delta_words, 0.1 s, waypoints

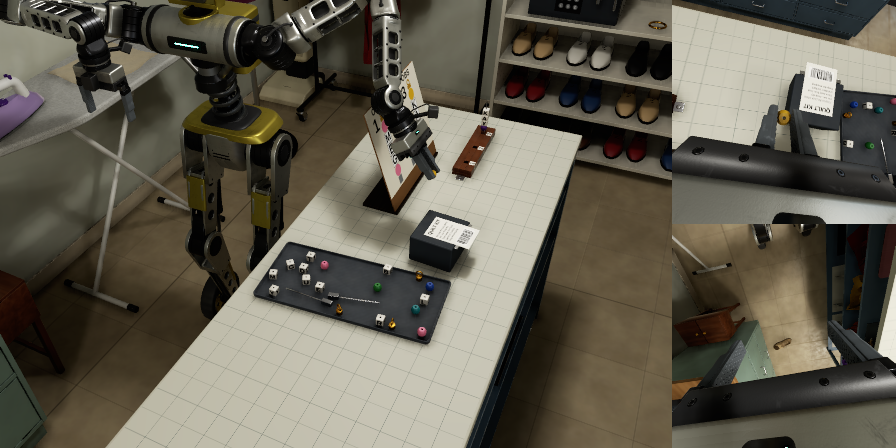R -572 781 1379, 0 100 0, 91 0 -41, 110. L 202 937 1308, 52 80 -30, -49 0 -87, 18. Base. Camera 1113, -2 64 77, 100 4 0

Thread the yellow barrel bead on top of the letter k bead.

R left 1 L right 50 away 40 ccw 17 tipright 1 close 5 B500500500
